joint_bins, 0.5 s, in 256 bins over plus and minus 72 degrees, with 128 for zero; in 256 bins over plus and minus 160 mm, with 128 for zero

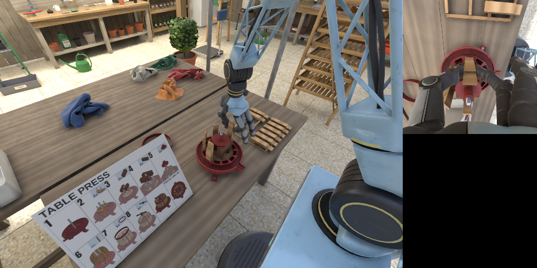R joints 3 26 -23 126 13 31 147, 520 -208 176, -3 -4 -100, -100 4 3, 23, tips 0 -24 176, 30 95 176, 0 22 178, -30 97 175. Torso joints 554. Camera 219 372 744, 46 -55 -70, -76 -65 2

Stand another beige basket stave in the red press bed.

130 131 130 129 130 125 126 13 128 128 128 128 128 128 128 128 128 128 126 129 128
